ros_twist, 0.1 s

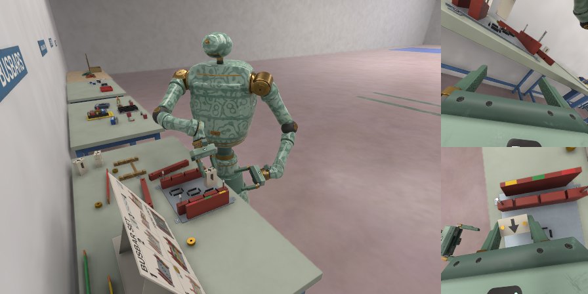R 516 122 961, 29 43 -86, 82 -57 0, 52. L 327 206 825, 58 -81 -7, -76 -57 33, 110. Base. Camera 1362 511 1532, -84 -33 -43, -36 93 -2

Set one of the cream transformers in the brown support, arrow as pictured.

right_twist: {linear: {x: 0.008, y: 0.006, z: -0.053}, angular: {x: 0.00, y: 0.03, z: -0.18}}
right_gripper: {position: 0.042}
left_twist: {linear: {x: 0.000, y: 0.000, z: 0.000}, angular: {x: 0.00, y: 0.00, z: 0.00}}
left_gripper: {position: 0.110}
cmd_vel: {linear: {x: 0.000, y: 0.000}, angular: {z: 0.00}}
